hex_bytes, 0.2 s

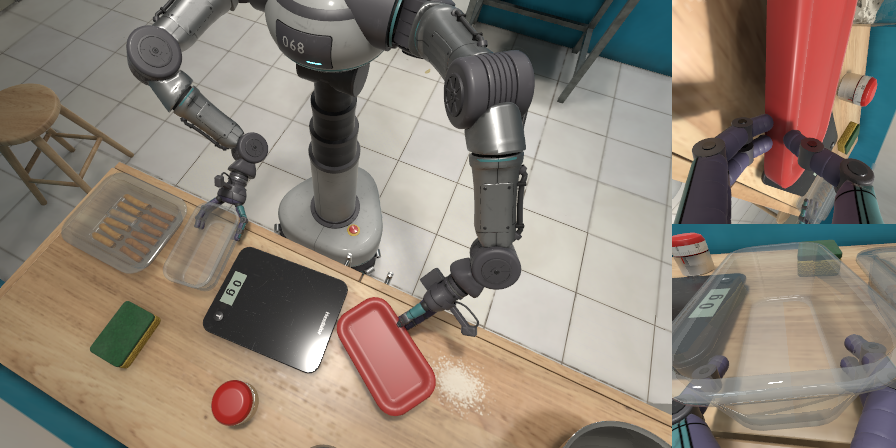R -231 634 305, -31 29 -90, -95 0 33, 70, tips 0 -40 96, 8 41 97, -8 40 97. L 103 583 117, -65 67 -35, -59 -74 -33, 6, tips 0 6 92, 8 -12 97, -8 -12 97. Camera 657, 0 89 45, 100 0 0

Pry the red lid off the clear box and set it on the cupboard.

80080080080080080057480080080080080080080080080087470187980F81E7E8FFF800800800800800800800800800
